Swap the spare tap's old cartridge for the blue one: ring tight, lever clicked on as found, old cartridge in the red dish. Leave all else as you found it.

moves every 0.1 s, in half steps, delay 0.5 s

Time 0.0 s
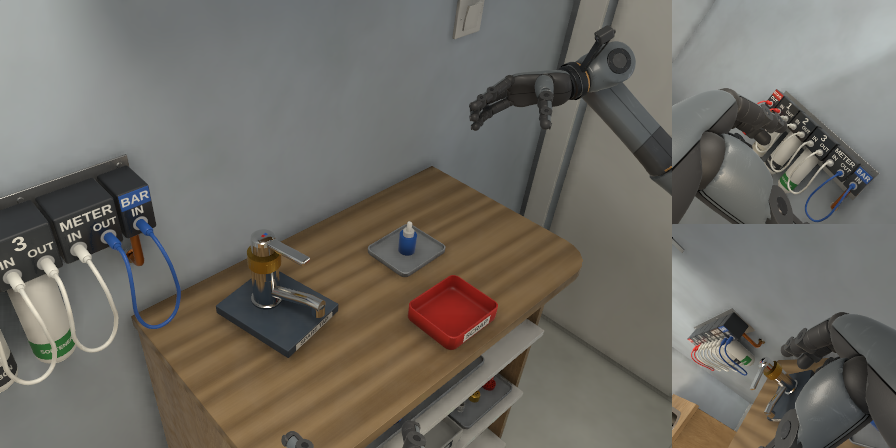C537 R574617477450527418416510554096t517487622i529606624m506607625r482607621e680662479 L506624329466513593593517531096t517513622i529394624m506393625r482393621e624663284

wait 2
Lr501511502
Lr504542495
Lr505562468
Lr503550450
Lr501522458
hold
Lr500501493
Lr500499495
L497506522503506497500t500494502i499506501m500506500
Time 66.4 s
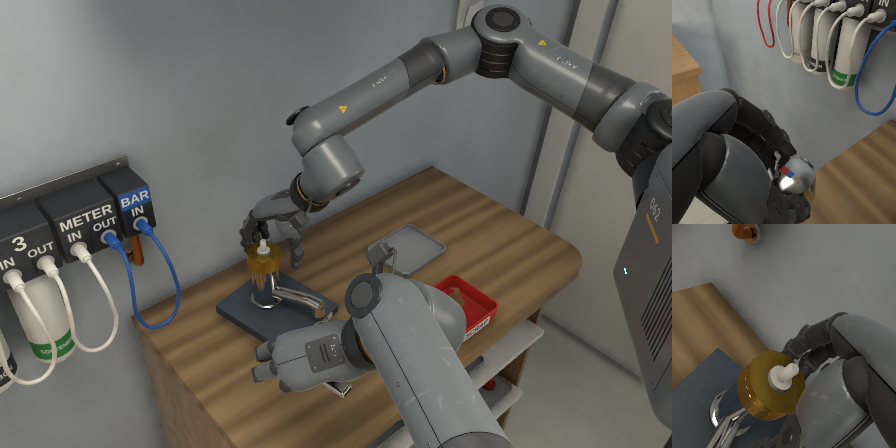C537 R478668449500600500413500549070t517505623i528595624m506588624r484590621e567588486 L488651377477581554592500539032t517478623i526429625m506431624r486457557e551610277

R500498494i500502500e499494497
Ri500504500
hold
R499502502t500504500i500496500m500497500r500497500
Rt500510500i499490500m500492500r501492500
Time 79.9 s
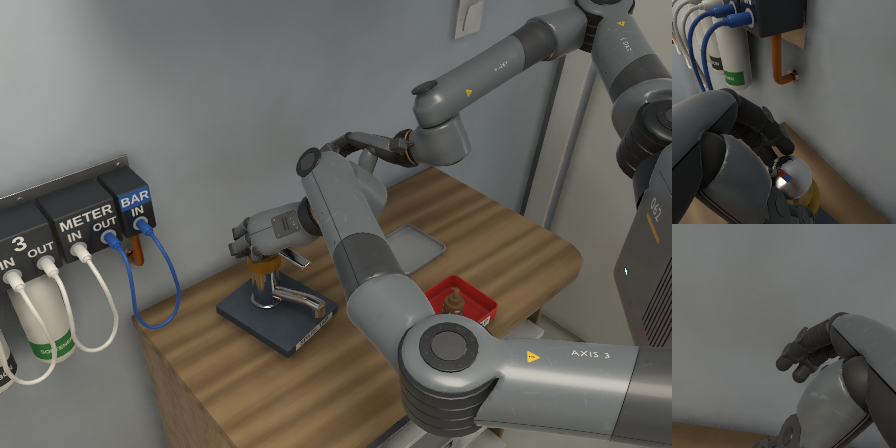C537 R503653483439579490452474584067t517505623i527588625m506588625r484588621e615586507 L472658445477581554592500540047t517486624i526423625m506423624r487459567e529615343

Lt503465489i499515495m500516494r500500497
Lt504461487i499518495m500517494r500500497
Lt504467490i499516496m500515495r500500497
L501494498t504465489i499518495m500516495r500500497
L499490497t504465488m500517494r500500497
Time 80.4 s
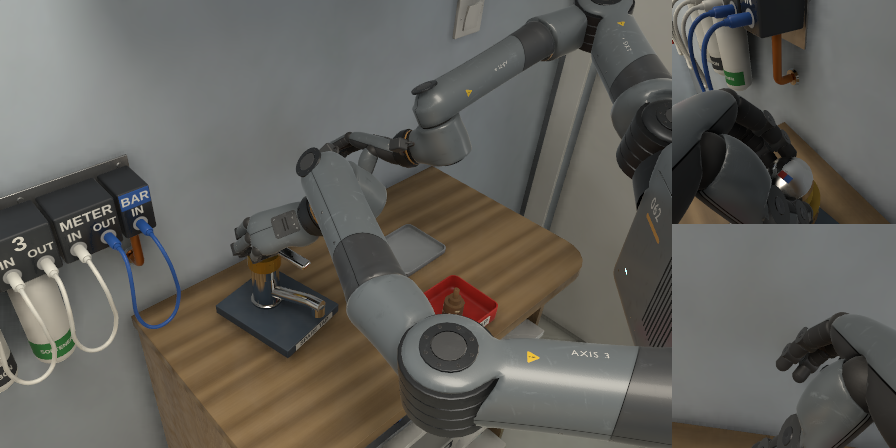C537 R503653483440579490452474584067t517505623i527588625m506588625r484588621e615586507 L472658445477581554592500540038t517483624i526429625m506428624r487459567e529615343

L498482499497500501500t505462486i498520494m500519493r500500497
L501474498496500501500t505458483i498522493m500520492
L500472500493500502500t506454480i498524492m500522491r500499497e501492511
L502474501491500501500e501490515
L502482501491500501500t507455480r500499498
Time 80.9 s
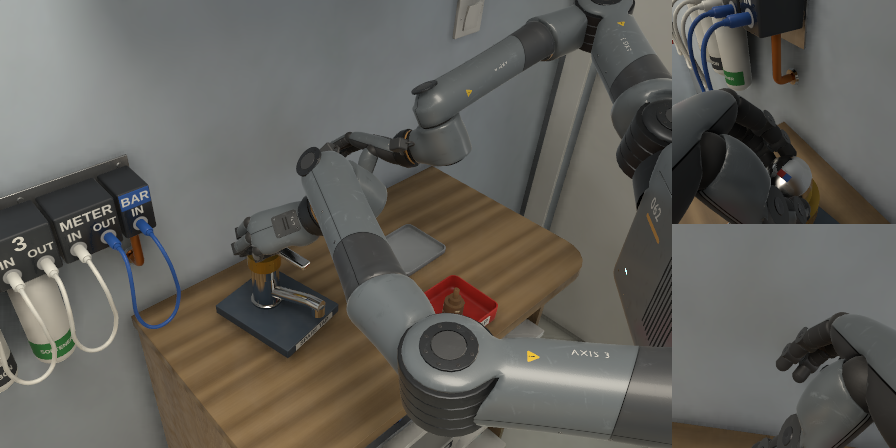C537 R503653483440579490452474584067t517505623i527588625m506588625r484588621e615586507 L472658445477581554592500540034t516479623i526430625m506429624r487459562e529615343

L500486500493500502500
L501492498
hold
hold
hold
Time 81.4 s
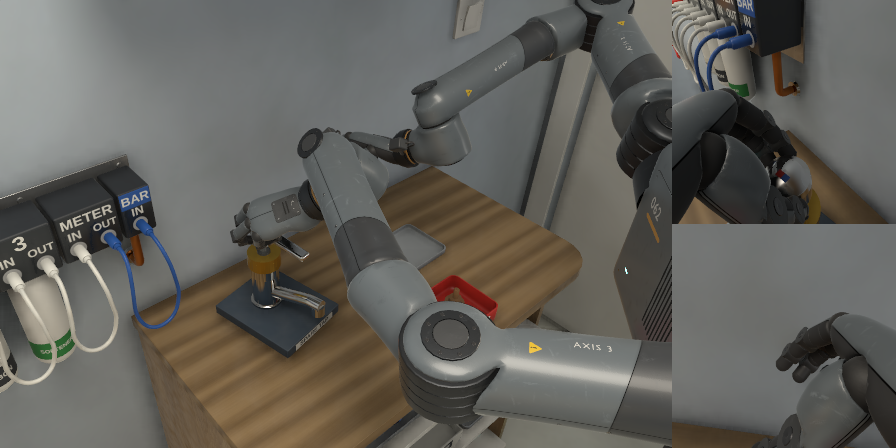C537 R503653483440579490452474584067t517505623i527588625m506588625r484588621e614585507 L472652445476583550592502540033t515479623i526430624m506429624r487458558e529613344

L500504500
L502510501
L502516501
L500518500
L501516498
L501512498
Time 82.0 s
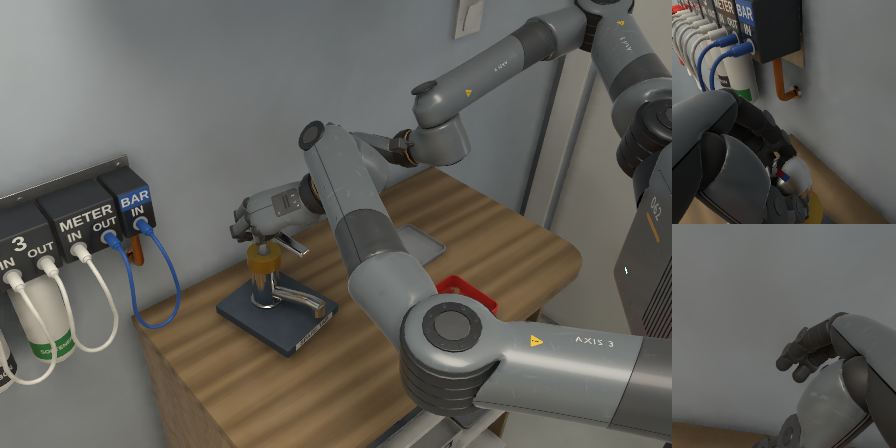C537 R503653483440579490452474584067t517505623i527588625m506588625r484588621e614585507 L472650444476585547592504539033t516478623i526430625m506429624r487458557e529611345

hold
hold
L501500498
hold
L501502498
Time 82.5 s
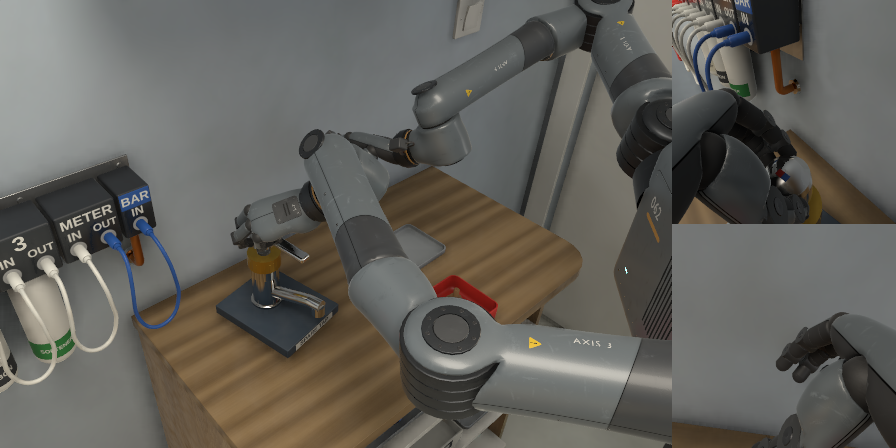C537 R503653483440579490452474584067t517505623i527588625m506588625r484588621e614585507 L472654445476585547592504539033t516478623i526429625m506429624r487458557e529613345

L501510498t508455480i498525491r500499499
L501518498
L501522498
L501522498
L501526498
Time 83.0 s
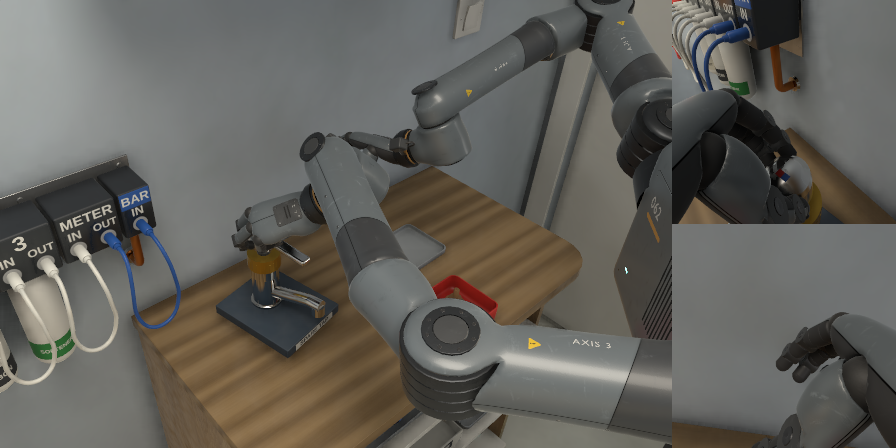C537 R503653483439579490452474584067t517505623i527588625m506588625r484588621e614585507 L472655445476585547592504539033t516478623i526429625m506429624r487458557e529613345

L501534498
L500536500t502455480i498525492
L498538499
L498538499
L498538499
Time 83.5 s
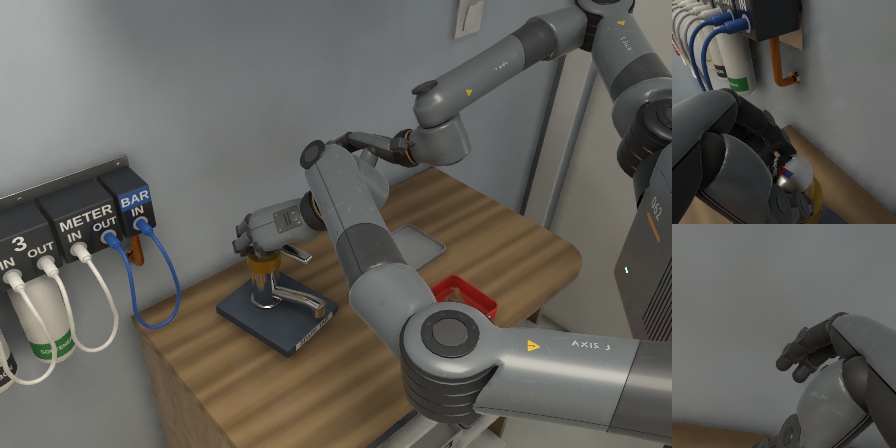C537 R503652483439579490452474584067t517505623i527588625m506588625r484588621e614585507 L472658445475584548592505540032t521478623i526429625m506430624r486457556e530614345

hold
hold
hold
hold
hold
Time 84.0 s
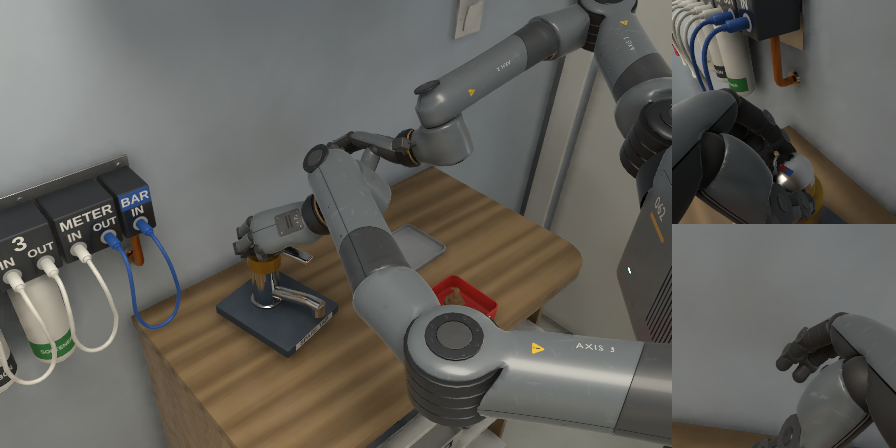C537 R504652483439579490452474584067t517505623i527588625m506588625r484588621e614585507 L472659444474584548592506539032t522478623i526428625m506430624r486457556e530615345

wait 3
L498516499
L498498499
L498496499
L500496500
hold
hold
L500502500t501465488i498519495m500516494
L500504500t500487498i499506499m500506499
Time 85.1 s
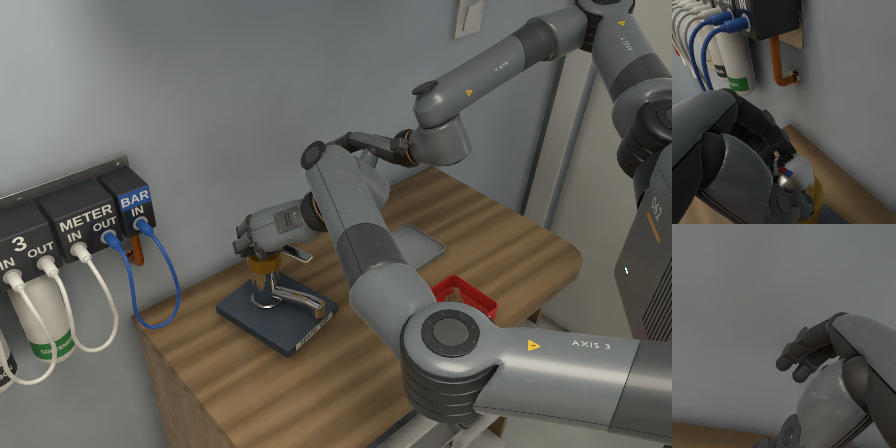C537 R503653483440579490452474584067t517505623i527588625m506588625r484588621e614585507 L472659445475585547592505539032t521478623i526429625m506430624r486457556e530614345

Lt500501500i500499500m500499500
Li500499500
Lt500501500i500498500m500498500
Lt500501500i500498500m500498500
Lt499505499i501495500m500494500r500501502
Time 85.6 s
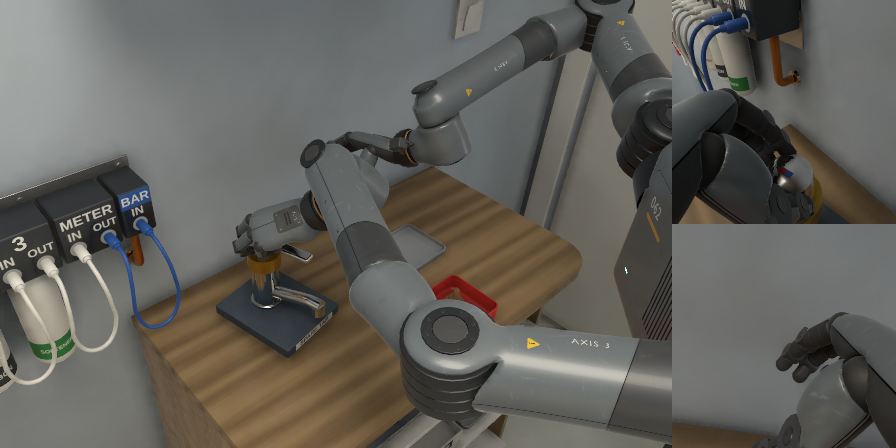C537 R503652483439579490452474584067t517505623i527588625m506588625r484588621e614585507 L472658445475585547592505540033t520479623i526429625m506430624r486457556e530614346

Lt497510499i501490499m500488500r500501505
Li501491500r500501505
Lt497505500r500501505
Li500499500r500501505
Lt499500501m500500501r500501505
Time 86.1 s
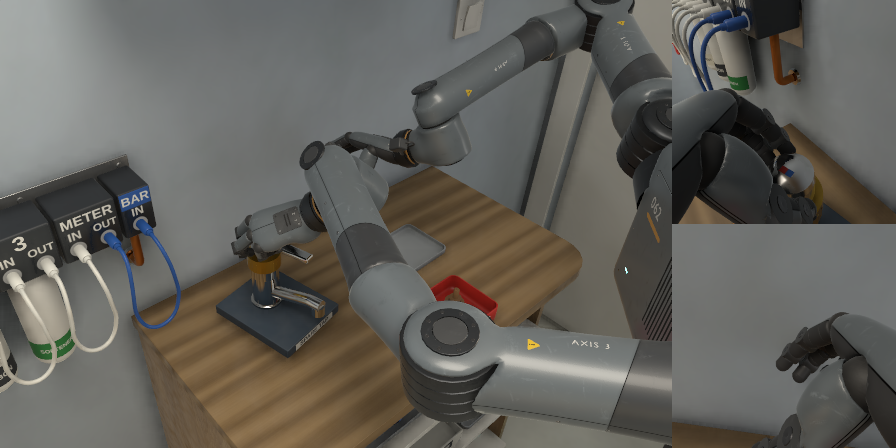C537 R503653483440579490452474584067t517505623i527588625m506588625r484588621e614585507 L472659445476585547592504540040t521482624i526425625m506427624r486457556e530614346

L500500500500498500500t500494501i500502500m500502501
L501500498504494499500t500493500i500505500m500505500
L501498498509488499500t500495500m500505500
L501496498511484499500t500496500i500505500m500505500
L500496500511486499500t500496500i500505500m500505500
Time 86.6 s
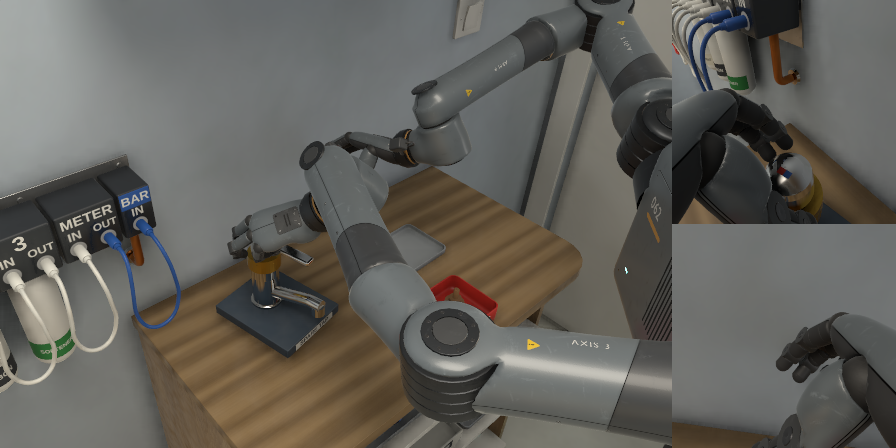C537 R503653483440579490452474584067t517505623i527588625m506588625r484588621e614585507 L472659445476585547592504540059t517491623i527416625m506416624r487459564e530614346

L500498500506492500500i500505500m500505500
Lt500496500i500505500m500505500
Lt500501500i500505500m500505500
Li500505500m500505500
Lt500499500i500501500m500501500
